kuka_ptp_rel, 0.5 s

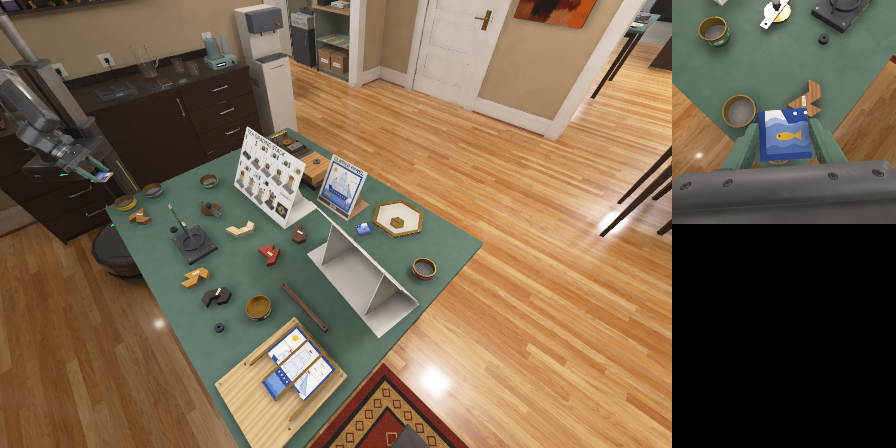R joints -51 33 94 41 29 113, 377 424 1025, 5 57 -82, 100 -9 0, 57. Torso joints 530. Base. Camera 1366 1357 1728, -68 3 -73, 5 100 -1

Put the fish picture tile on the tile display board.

GRIP(48.9)
SET_base({forward 139.2, left -77.6, turn_left 7.56})
